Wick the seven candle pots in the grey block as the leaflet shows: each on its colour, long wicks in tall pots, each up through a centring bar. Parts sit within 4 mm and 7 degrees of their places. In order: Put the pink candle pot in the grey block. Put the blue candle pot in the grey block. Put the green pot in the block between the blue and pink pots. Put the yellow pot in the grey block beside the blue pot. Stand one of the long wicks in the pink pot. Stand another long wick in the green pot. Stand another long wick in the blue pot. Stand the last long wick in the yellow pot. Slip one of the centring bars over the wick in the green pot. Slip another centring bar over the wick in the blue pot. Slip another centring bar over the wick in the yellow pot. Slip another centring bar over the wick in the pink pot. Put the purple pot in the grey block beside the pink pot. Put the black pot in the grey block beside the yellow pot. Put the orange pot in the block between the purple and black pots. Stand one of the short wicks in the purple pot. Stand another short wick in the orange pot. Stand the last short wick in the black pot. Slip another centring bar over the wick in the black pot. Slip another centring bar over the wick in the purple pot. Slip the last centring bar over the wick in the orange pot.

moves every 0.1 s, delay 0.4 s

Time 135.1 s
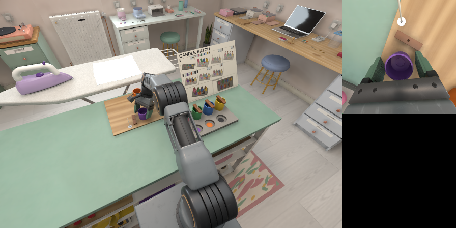C548 R458662396475588460416500554063e498585343 E474548

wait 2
R500487500
R501473499500501500500
R507461498501503500500
R516456496500507500500
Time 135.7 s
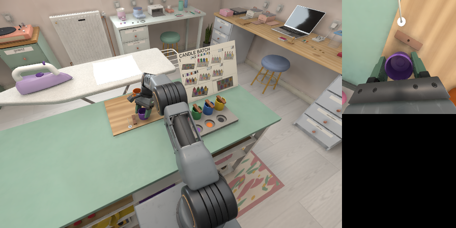C548 R458662396475588460416500554055e498585343 E474548

R528461492500512500500
R537473489500516500500
R541484487499518500500
R542490487499518500500
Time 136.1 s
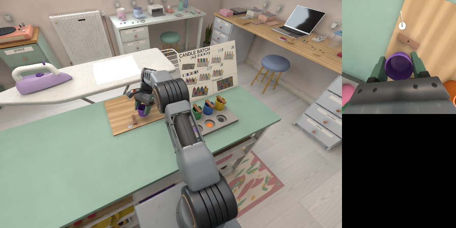C548 R461647394473588462419500558055e501574339 E474548

R543493487500519500500
R543493487500519499500
R543494487500518499500
R543494488500518500500
